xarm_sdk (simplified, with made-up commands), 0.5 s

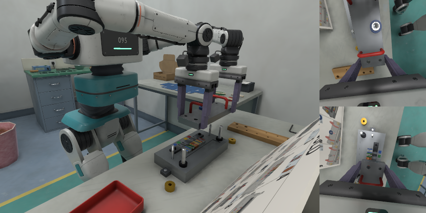R 494 -39 121, -1 -1 -100, -98 20 1, 81. L 536 165 121, 0 0 -100, -98 20 0, 81. Base. Camera 699 -528 344, -53 78 -32, 82 57 1
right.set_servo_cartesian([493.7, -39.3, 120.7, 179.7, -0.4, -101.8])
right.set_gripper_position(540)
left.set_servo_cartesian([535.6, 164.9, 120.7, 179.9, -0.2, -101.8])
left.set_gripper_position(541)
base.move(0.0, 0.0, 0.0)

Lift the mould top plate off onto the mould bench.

right.set_servo_cartesian([477.6, 44.3, 115.9, 179.8, 0.1, -101.9])
right.set_gripper_position(474)
left.set_servo_cartesian([518.9, 249.1, 116.1, 180.0, 0.2, -101.8])
left.set_gripper_position(474)
